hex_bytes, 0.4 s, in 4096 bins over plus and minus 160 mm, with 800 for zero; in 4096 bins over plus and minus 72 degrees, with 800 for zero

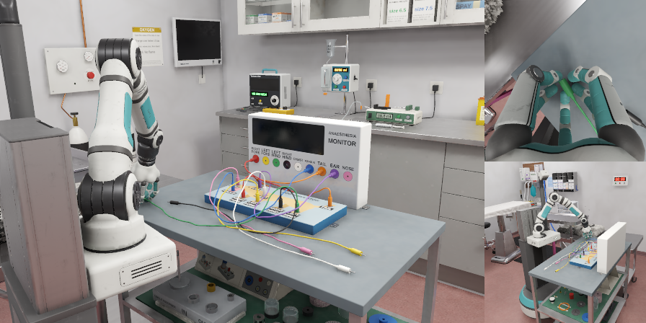R -381 516 1473, -25 94 23, 68 34 -65, 25, tips 0 -21 146, 20 -7 146, 12 15 147, -13 16 147, -21 -7 146. Base. Camera 537, -1 26 97, 100 2 0

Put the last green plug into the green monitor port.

80781A7C39A9803800D95800800800800800800800800800800800800800800800800800800
